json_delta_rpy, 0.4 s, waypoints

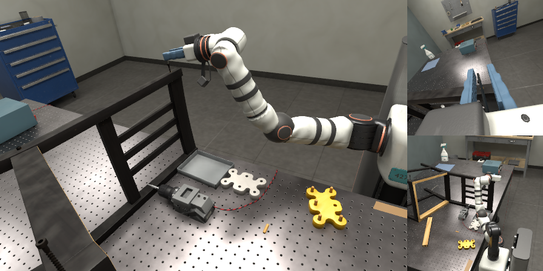R 257 -700 380, 6 -98 -21, -100 -5 -3, 25. Camera 876 -182 627, -68 -47 -56, -51 86 -10

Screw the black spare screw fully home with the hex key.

{"arm": {"position": {"x": 2.7, "y": -0.5, "z": -0.4}, "rotation": {"roll": 0.1, "pitch": 0.0, "yaw": 0.0}}}
